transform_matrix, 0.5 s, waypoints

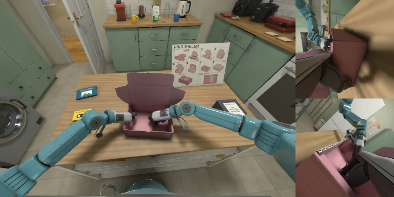R 450 -35 817, 16 26 -95, -2 96 26, 0, tips 12 43 121, 23 47 125, 4 50 126. L 486 111 835, 67 -8 -74, 4 100 -7, 15, tips 16 -32 123, 21 -63 125, 5 -62 125. Base. Head 0 49. Camera 139 0 1379, 66 0 -75, 0 -100 0
right matrix: -0.986 -0.019 0.164 0.450 0.026 0.964 0.264 -0.035 -0.163 0.265 -0.950 0.817; gripper: 0.000; thumb: 0.012 0.043 0.121; index: 0.023 0.047 0.125; middle: 0.004 0.050 0.126
left matrix: -0.743 0.040 0.668 0.486 -0.014 0.997 -0.076 0.111 -0.669 -0.066 -0.740 0.835; gripper: 0.015; thumb: 0.016 -0.032 0.123; index: 0.021 -0.063 0.125; middle: 0.005 -0.062 0.125
base: 0.000 0.000 0.000
head: 0.000 0.849

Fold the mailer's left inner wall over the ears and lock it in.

right matrix: -0.986 -0.019 0.165 0.450 0.024 0.967 0.255 -0.036 -0.164 0.255 -0.953 0.810; thumb: 0.013 0.043 0.122; index: 0.025 0.051 0.126; middle: 0.004 0.050 0.125
left matrix: -0.730 0.051 0.682 0.488 -0.007 0.997 -0.082 0.111 -0.683 -0.065 -0.727 0.831; gripper: 0.014; thumb: 0.015 -0.037 0.124; index: 0.021 -0.065 0.126; middle: 0.005 -0.064 0.126
